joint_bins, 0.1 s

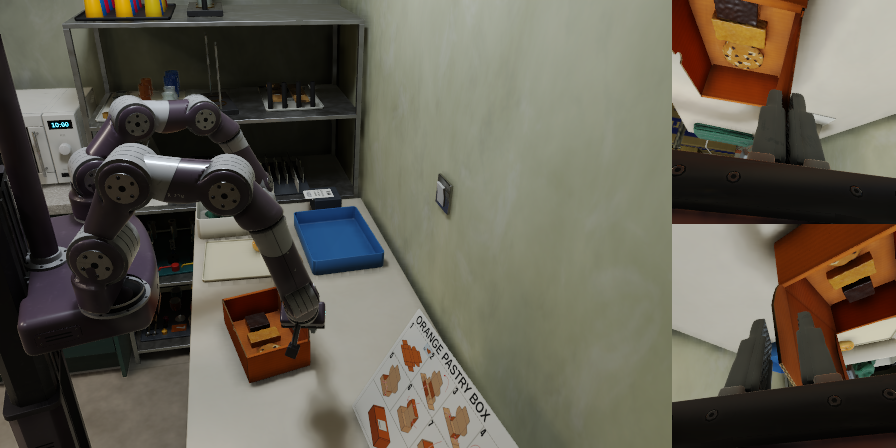R joints 21 26 58 77 70 39 -149, 448 -194 991, 25 53 -81, -90 43 0, 26. L joints 7 42 40 71 54 46 -142, 478 109 986, -1 -59 -81, 100 0 -1, 7. Torso joints 869. Base. Camera 98 -1112 1803, 37 80 -48, 91 -41 2

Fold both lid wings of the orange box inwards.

126 146 112 113 110 137 142 71 128 128 128 128 128 128 128 0 128 128 128 128
